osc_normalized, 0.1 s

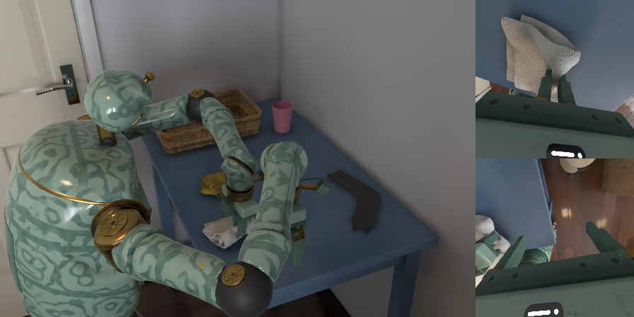R 451 -300 958, -1 0 -100, 3 -100 0, 110. L 428 -88 850, -1 12 -99, 11 -99 -12, 12. Base. Camera 67 -1083 1707, 30 80 -52, 93 -37 -5

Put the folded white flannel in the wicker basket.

[0.000, 0.000, 0.000, 0.000, 0.000, 0.000, -0.99, -0.008, 0.043, 0.132, -0.009, -0.002, 0.040, 0.90, 0.000, 0.000, 0.000]
